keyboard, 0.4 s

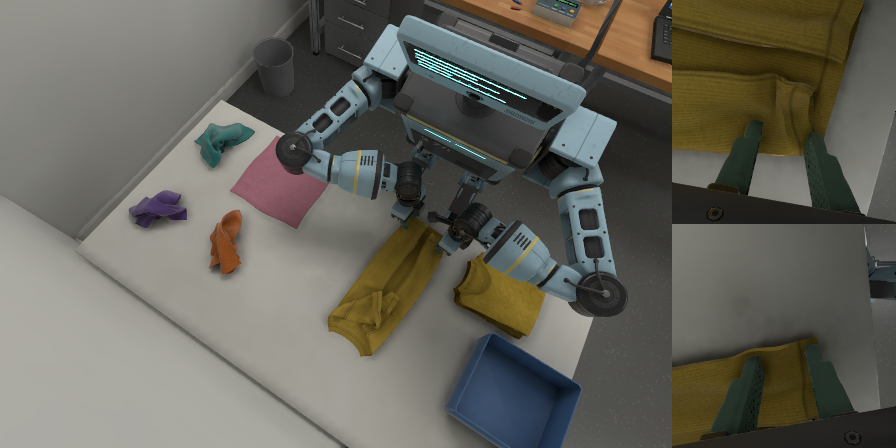R 233 1078 502, 17 98 -12, 62 -1 78, 35. L 330 1078 421, -10 99 8, 62 0 79, 36. Base. Camera 1898, 1 91 41, 100 -1 0

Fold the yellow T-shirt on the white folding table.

R> f2 x6 L> f5 x6
